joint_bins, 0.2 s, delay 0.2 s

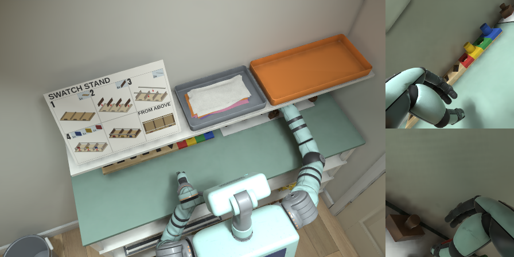R joints 48 52 -6 73 58 -77 42, 674 -463 85, 14 -3 -99, 96 -26 15, 40, tips 13 13 105, 17 66 106, 3 66 105. L joints 30 9 -31 144 42 -147 89, 417 101 103, 24 1 -97, -97 0 -24, 18, tips 13 -24 104, 18 -54 105, 3 -55 105. Torso joints 172. Base. Camera -141 199 1449, 51 -15 -85, -34 -94 -4

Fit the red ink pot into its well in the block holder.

133 128 128 112 127 136 118 128 128 128 128 128 128 128 128 128 128 128 128 128 128 128 128 128 57 128 128 128 128 128 128 128 128 128 128 128 128 128
